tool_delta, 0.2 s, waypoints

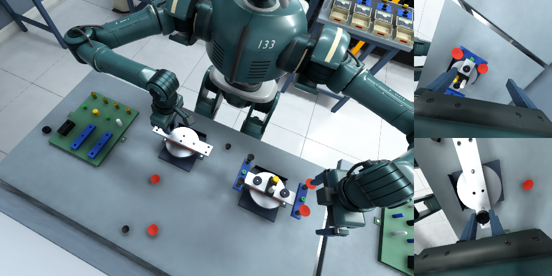R -87 629 362, -2 100 1, -44 0 -90, 26. L 310 541 97, 1 100 1, -11 1 -99, 110. Base. Camera 757, 5 89 46, 100 -6 0

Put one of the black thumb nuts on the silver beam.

R500500506500500500489 B500500500
